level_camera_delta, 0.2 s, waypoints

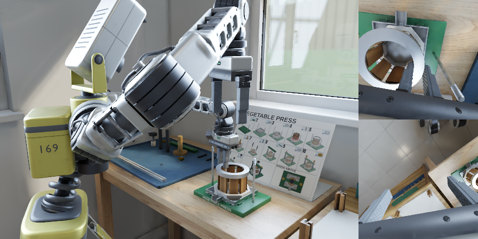R 106 131 639, 0 100 0, -29 0 96, 110. L 158 415 1053, -1 100 0, -56 0 83, 18. Base. Camera 535, 0 22 98, 100 2 0

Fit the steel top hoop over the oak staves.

R500500500 L500506500500500500482 B500500500
